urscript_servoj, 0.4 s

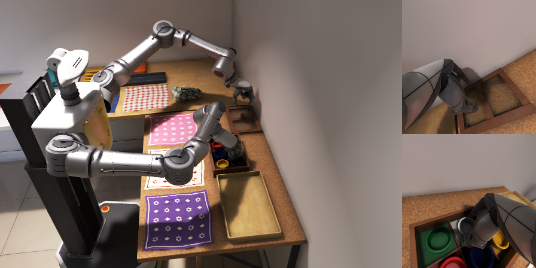R joints 83 16 -68 78 -138 94 -64, 671 112 815, 17 23 -96, 80 -60 0, 32, tips 13 16 134, 16 79 135, 7 48 68, -11 45 60. L joints 99 75 -107 83 -96 47 -130, 715 396 887, -1 0 -100, -97 -25 1, 36, tips 13 -15 134, 16 -86 135, 7 -47 80, -11 -44 71. Torso joints 573. Base. Camera 641 -988 1805, -8 78 -63, 100 8 -4
servoj([1.4482, 0.2862, -1.1822, 1.3597, -2.4118, 1.6382, -1.1119]) # right
rq_move(177) # right
set_thumb([0.013, 0.016, 0.134]) # right
set_index([0.016, 0.079, 0.135]) # right
set_middle([0.007, 0.048, 0.068]) # right
set_ring([-0.011, 0.045, 0.060]) # right
servoj([1.7253, 1.3127, -1.8649, 1.4489, -1.6774, 0.8194, -2.2770]) # left
rq_move(167) # left
set_thumb([0.013, -0.015, 0.134]) # left
set_index([0.016, -0.086, 0.135]) # left
set_middle([0.007, -0.047, 0.080]) # left
set_ring([-0.011, -0.044, 0.071]) # left
set_torso([0.573])
set_base([0.000, 0.000, 0.0000])

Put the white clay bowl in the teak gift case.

servoj([1.4537, 0.2912, -1.1788, 1.3659, -2.4054, 1.6438, -1.1127]) # right
rq_move(160) # right
set_thumb([0.012, 0.011, 0.134]) # right
set_index([0.016, 0.086, 0.135]) # right
set_middle([0.007, 0.047, 0.072]) # right
set_ring([-0.011, 0.045, 0.064]) # right
rq_move(166) # left
set_index([0.017, -0.087, 0.135]) # left
set_ring([-0.011, -0.043, 0.071]) # left
